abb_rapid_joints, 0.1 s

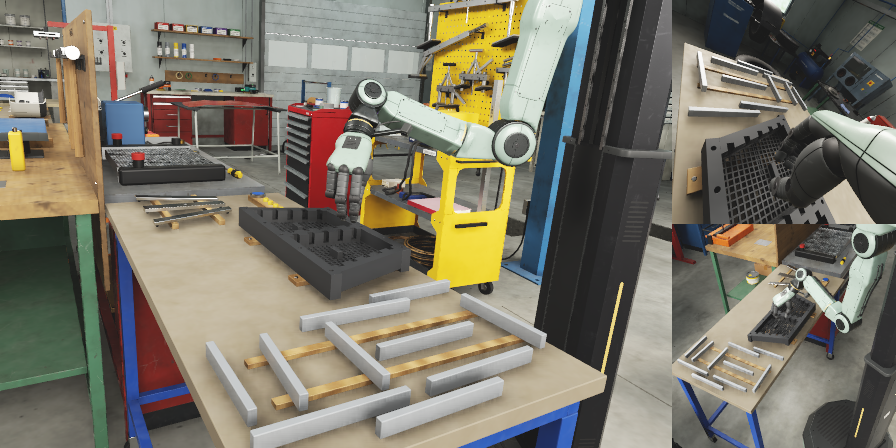R joints 4 2 108 36 -93 -62, 505 103 121, 3 3 -100, 40 91 4, 24, tips 19 35 149, 31 77 150, 8 77 150, -13 48 80. Torso joints 815. Base. Camera 667 1161 398, -12 -95 -28, -99 11 5
MoveAbsJ [3.5,2.3,107.6,36.0,-92.9,-62.5], vmax, fine, tool0;
g_MoveTo 23.7;
Set_thumb [19.4,34.6,148.7];
Set_index [30.5,77.4,149.7];
Set_middle [8.3,77.4,149.6];
Set_ring [-13.4,48.3,79.8];
Set_torso [815.5];
Set_base [0.0,0.0,0.0];

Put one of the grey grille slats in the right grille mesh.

MoveAbsJ [0.0,2.2,107.0,37.8,-95.5,-66.3], vmax, fine, tool0;
g_MoveTo 24.1;
Set_thumb [19.6,34.6,148.6];
Set_index [31.3,77.5,149.7];
Set_middle [8.3,77.6,149.7];
Set_ring [-13.4,48.3,79.4];
